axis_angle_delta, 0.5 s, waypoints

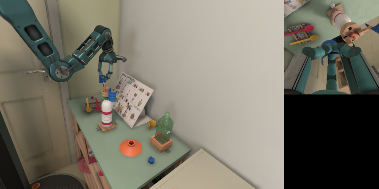R 414 177 307, -11 -9 -99, -65 -75 14, 0, tips 0 -4 151, 5 3 151, -8 5 152. Base. Camera 306 -601 587, 37 82 -43, 93 -36 11

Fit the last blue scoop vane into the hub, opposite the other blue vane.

position: 0.0 0.0 -0.9; rotation: 1.00 -0.03 0.01 0.7; gripper: 1.7; thumb: -0.3 1.8 -1.2; index: -1.7 -0.5 -1.1; middle: 2.8 -2.1 -2.6
base: 0.0 0.0 0.0
